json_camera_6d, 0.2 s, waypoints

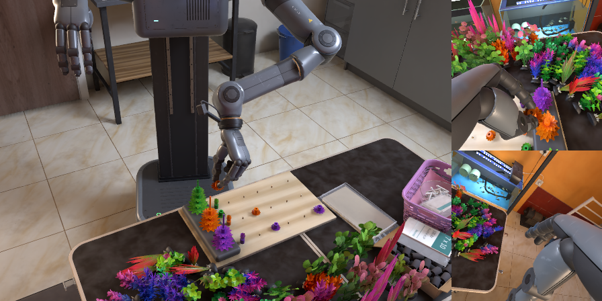R -302 -203 950, -3 80 60, 15 60 -79, 96, tips 17 -13 122, 29 106 123, 6 107 125, -18 107 121. L -15 78 1155, -43 83 35, -68 -55 48, 1, tips 17 -34 124, 25 -58 125, 6 -44 67, -13 -41 61. Camera 929, 3 -80 -60
{"right": {"position": [-0.302, -0.203, 0.950], "rotation": [0.988, -0.069, 0.139, 0.153, 0.595, -0.789], "gripper": 0.096, "thumb": [0.017, -0.013, 0.122], "index": [0.029, 0.106, 0.123], "middle": [0.006, 0.107, 0.125], "ring": [-0.018, 0.107, 0.121]}, "left": {"position": [-0.015, 0.078, 1.155], "rotation": [-0.595, 0.030, -0.803, -0.680, -0.552, 0.483], "gripper": 0.001, "thumb": [0.017, -0.034, 0.124], "index": [0.025, -0.058, 0.125], "middle": [0.006, -0.044, 0.067], "ring": [-0.013, -0.041, 0.061]}}

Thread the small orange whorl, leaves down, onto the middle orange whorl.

{"right": {"position": [-0.303, -0.203, 0.950], "rotation": [0.988, -0.070, 0.140, 0.153, 0.595, -0.789], "gripper": 0.096, "thumb": [0.017, -0.013, 0.122], "index": [0.029, 0.106, 0.124], "middle": [0.006, 0.107, 0.125], "ring": [-0.018, 0.107, 0.121]}, "left": {"position": [-0.026, 0.087, 1.144], "rotation": [-0.595, 0.029, -0.803, -0.680, -0.552, 0.483], "gripper": 0.000, "thumb": [0.019, -0.039, 0.122], "index": [0.024, -0.054, 0.124], "middle": [0.006, -0.044, 0.068], "ring": [-0.013, -0.041, 0.061]}}
